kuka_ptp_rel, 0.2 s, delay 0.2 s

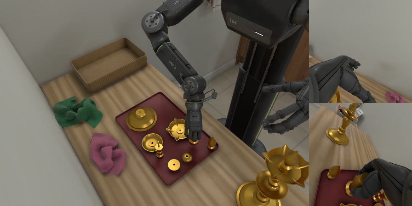R joints 68 15 -107 96 33 -46 56, 437 92 937, 0 0 -100, 65 76 0, 30, tips 14 13 104, 17 54 105, 4 57 106, -11 50 103, -23 51 92. L joints -20 73 43 140 65 -63 101, 446 296 1299, 48 -66 -58, -79 -61 4, 81, tips 13 10 103, 18 -89 104, 3 -89 105, -11 -90 102, -24 -88 86. Torso joints 881. Base. Camera 815 431 1696, -34 -57 -75, -80 59 -8

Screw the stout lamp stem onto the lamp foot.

R: PTP_REL {A1 6.47, A2 4.67, A3 -4.72, A4 1.16, A5 10.06, A6 8.76, A7 -10.68}
R: GRIP(15.4)
